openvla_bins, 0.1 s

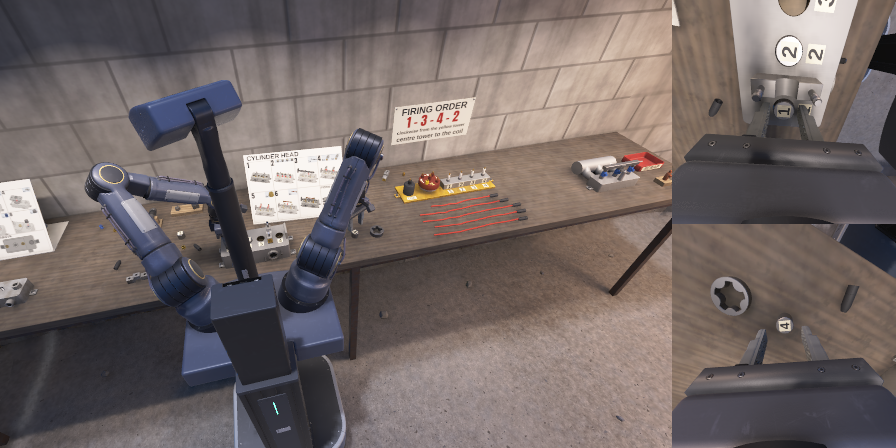R 80 4 1428, 2 74 68, -73 47 -49, 50. L -418 69 1342, 2 74 68, 23 65 -72, 40. Base. Camera 1037, -2 -73 -68

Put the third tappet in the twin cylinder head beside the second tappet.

128 128 128 128 128 128 115 128 119 120 128 128 128 92 128 128 128
